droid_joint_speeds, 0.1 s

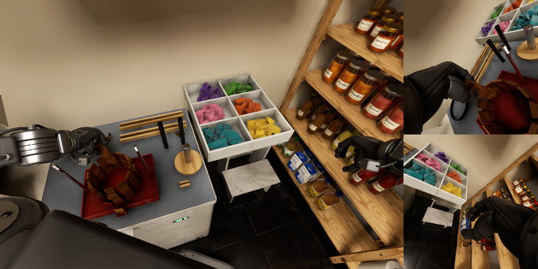R joints 124 73 -136 131 57 -51 59, 454 -260 302, -1 1 -100, 99 17 -1, 26, tips 13 20 105, 19 59 105, 5 59 105, -8 34 56, -18 32 50. L joints 56 113 -91 139 26 -37 70, 327 415 240, 5 7 -100, -99 -14 -6, 9, tips 13 -29 105, 20 -51 105, 5 -50 105, -8 -35 47, -18 -35 43. Torso joints 905. Base. Head 17 52. Camera 124 22 718, 58 18 -79, 29 -96 0

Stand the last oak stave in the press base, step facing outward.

[0.00, 0.00, 0.00, 0.00, 0.00, 0.00, 0.00, 0.67, 0.000, 0.000, 0.000, 0.000, 0.000, 0.000, 0.000, 0.000, 0.000, 0.000, 0.000, 0.000, 0.000, 0.000, 0.000, 0.22, 0.13, -1.06, 0.15, -1.33, -0.08, 0.51, 1.00, 0.000, 0.000, 0.000, 0.000, 0.000, 0.000, 0.000, 0.000, 0.000, 0.000, 0.000, 0.000, 0.000, 0.000, 0.000, 0.000, 0.000, 0.000, 0.00, 0.00, 0.00]
